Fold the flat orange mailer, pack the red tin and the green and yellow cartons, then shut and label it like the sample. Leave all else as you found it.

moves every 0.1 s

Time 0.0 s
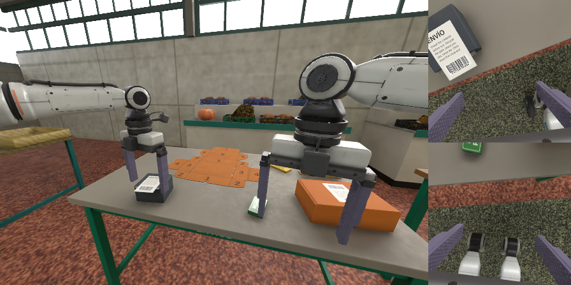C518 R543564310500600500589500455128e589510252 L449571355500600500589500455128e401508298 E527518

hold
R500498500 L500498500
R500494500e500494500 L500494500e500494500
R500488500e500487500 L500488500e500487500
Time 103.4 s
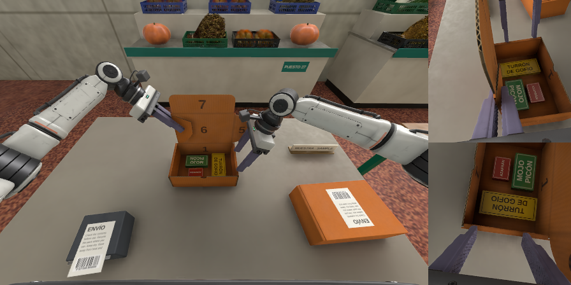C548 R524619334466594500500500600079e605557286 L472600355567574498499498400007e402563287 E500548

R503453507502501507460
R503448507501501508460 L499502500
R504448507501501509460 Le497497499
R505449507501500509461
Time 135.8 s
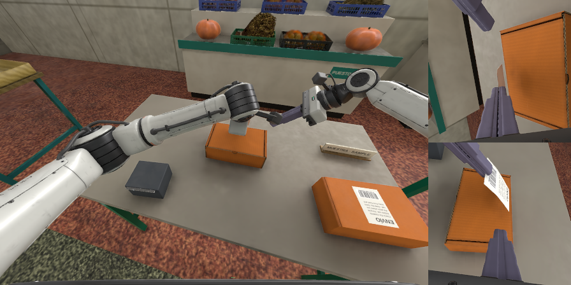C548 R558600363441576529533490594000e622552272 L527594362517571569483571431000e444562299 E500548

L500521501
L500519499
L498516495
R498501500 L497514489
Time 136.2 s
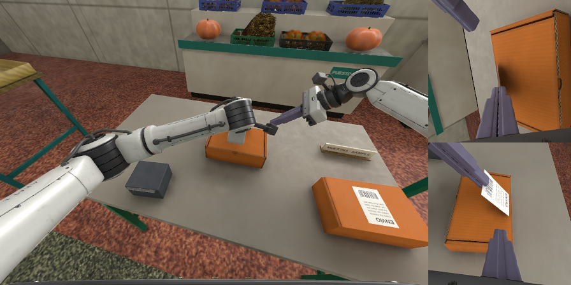C548 R558600363441576529533490594000e622552272 L526601361517571569483571431000e443566297 E500548

R490505502 L497516486e494505498
R481509503 L497520486e494508496
R471514505 L497522489
R463518506 L498524491
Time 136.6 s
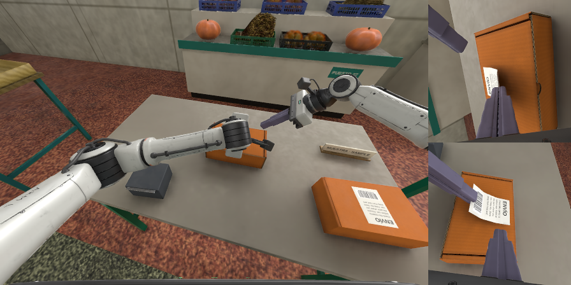C548 R548605365441576529533490594000e618554275 L525611356517571569483571432000e441571296 E500548

R460520506501500499500 L498522494
R461519506 L499517497
R468515505 L499509499
R478510504
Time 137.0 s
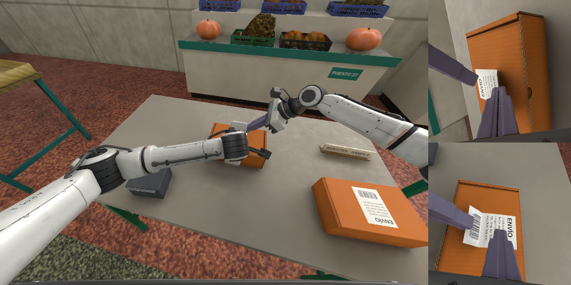C548 R533612367442576529532489594000e610558282 L525615355517569570483572433000e440574294 E500548

R489506503 L499506500498500501500
hold
hold
R501500500
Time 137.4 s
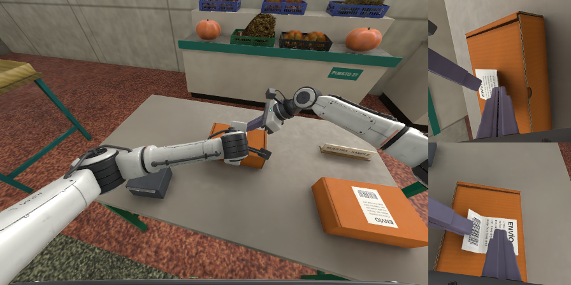C548 R531613368442576529532489594000e608559283 L525615355517569570483572433000e440574294 E500548

R500502500
R500509500e500501500 L500506500
R500516499e500503499
R500516498
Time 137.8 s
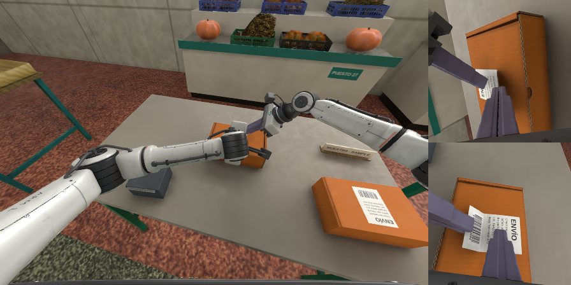C548 R531617367442576529532489594000e609559283 L525615355517569570483572433000e440574294 E500548

R500512497 L499506500498500501510
R500507499 L499506500498500501509
hold
R500506499
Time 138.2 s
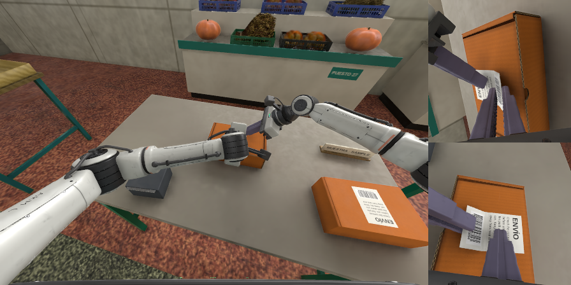C548 R531618367441575530533488594000e609561283 L525617354517570569483571432010e440574294 E500548

R500505499
R501500500 L500500502
R501495504 L500499501
R504495515 L499497496
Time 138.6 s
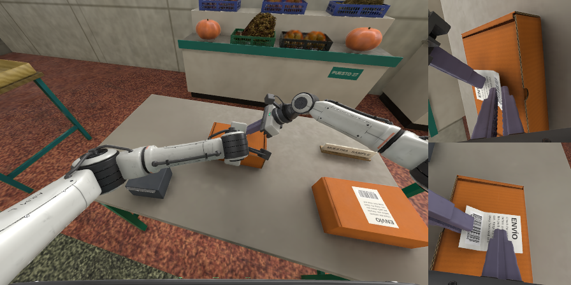C548 R531617368442576529533489594000e608560283 L525616354517571569483571431008e440574294 E500548

R505498522 L497494490
R503505516 L496492486
R501509507 L496491487
R502508504 L496487506
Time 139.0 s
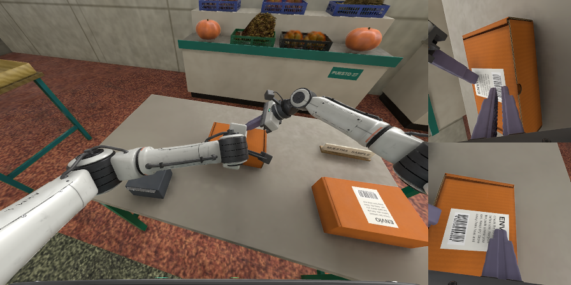C548 R532618374441575529532489594000e603561287 L523613349517571569483571432008e438574294 E500548

R502509504 L497486529
R502510504 L502495542
L508506541
L507518529
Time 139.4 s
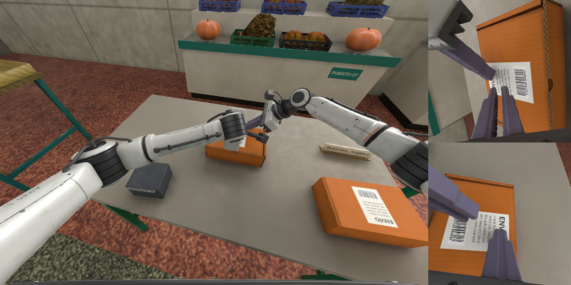C548 R532618375441575529532489594000e602561287 L524612366516571569483570431008e441570296 E500548

L504525515
L502521506
L501512501
R502510500499500499500 L499507494
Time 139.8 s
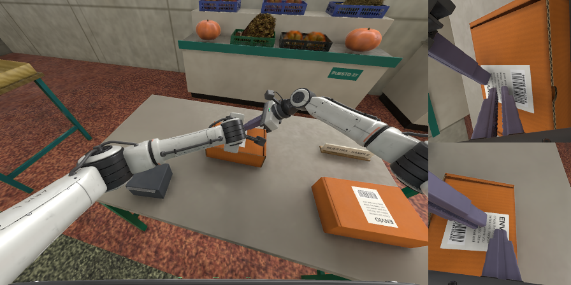C548 R533618375441575530532488594000e602561287 L525618368517570569483571432007e444572295 E500548

L497507488
L496507481e490503499
L494507476
L494507476
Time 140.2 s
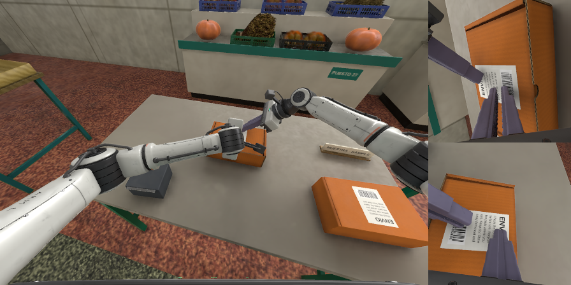C548 R533618375440575529532489594000e602561287 L523618361517569570484572433007e440574294 E500548

L495507480
L497506486
L498505492
hold
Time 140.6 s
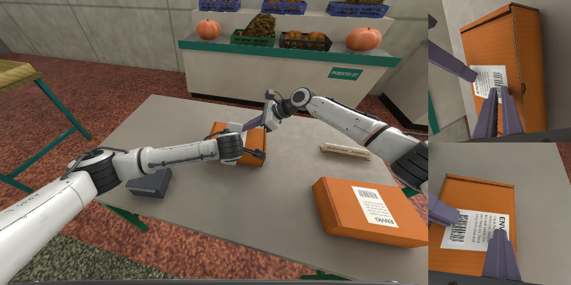C548 R533618375440575529532489594000e602561287 L522618356517569570483572433007e437575294 E500548

L499504497
hold
hold
R502497500 L499492499
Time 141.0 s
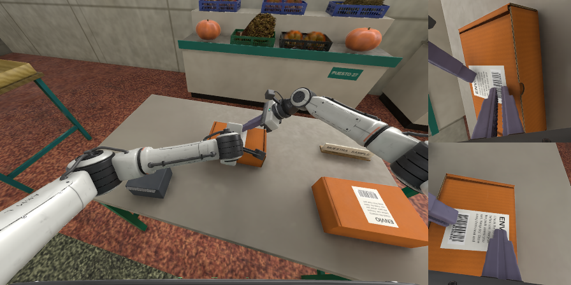C548 R533618375441575529532489594000e602561287 L522618356517570569483571432008e437575294 E500548

R505484499499500498540 L496478499499500500540
R513468494500500499540e516481495 L486465501499500500540
R523461488501500500540 L475462500499500500540
R533466483500500500540 L463467500500500500540
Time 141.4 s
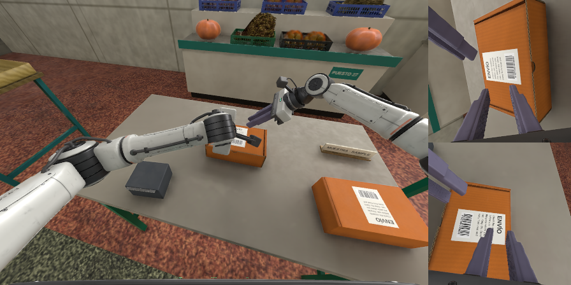C548 R540605371442576529532488594034e609555284 L514603355517571568483571431046e432569295 E500548

R539475480499500500540 L456475501500500501540
R541478479500500500538 L453479501500500501532
R541479479 L454479501
R533484482 L462483501
